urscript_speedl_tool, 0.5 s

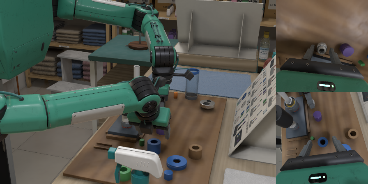R 51 539 977, 17 82 55, 95 0 -30, 70. L 86 579 1188, 0 100 0, -15 0 -99, 52. Base. Camera 619, 0 39 92, 100 -1 0

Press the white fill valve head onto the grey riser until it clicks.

speedl(in_tool([0.000, 0.000, 0.000, 0.00, 0.00, 0.00]), a=5) # right
rq_move(92) # right
speedl(in_tool([-0.001, 0.000, 0.013, -0.01, 0.00, 0.00]), a=5) # left
rq_move(134) # left
set_base([0.000, 0.000, 0.000])
